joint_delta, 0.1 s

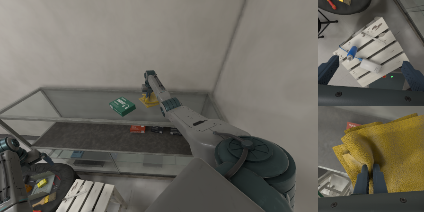R joints 63 24 34 16 -89 7, 791 -533 1067, 19 2 -98, -45 -89 -11, 7. L joints 44 0 63 0 -107 0, 725 239 990, 0 0 -100, 0 -100 0, 110. Torso joints 894. Camera 121 -59 1617, 58 -52 -62, -67 -75 0

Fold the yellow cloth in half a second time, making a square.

R507503508500485500497
